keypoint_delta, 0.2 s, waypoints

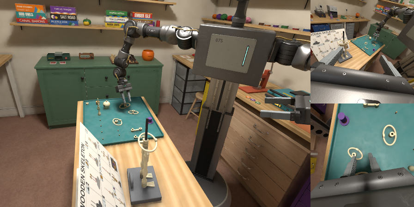R -159 619 1230, 31 88 -36, -76 0 -65, 35. L 384 258 539, -80 27 53, 56 0 83, 110. Base. Camera 726, 3 45 89, 100 -8 0

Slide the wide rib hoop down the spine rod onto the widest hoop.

R479516546506500519517501508 L500501500501499500500500500 B500500500
